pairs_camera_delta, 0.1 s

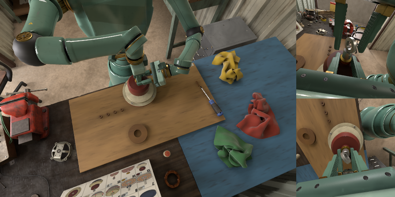R -48 -106 664, 0 37 93, -29 -89 36, 42. L -44 -90 705, -94 27 23, -17 -91 37, 31. Base. Camera 801, 0 -38 -93

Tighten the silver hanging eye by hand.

R: position x=+0 y=+0 z=+1 rotation rx=+0.0 ry=-2.1 rz=-5.1 grip=-35 | L: position x=+0 y=+0 z=+0 rotation rx=+0.0 ry=+0.0 rz=+0.1 grip=-31
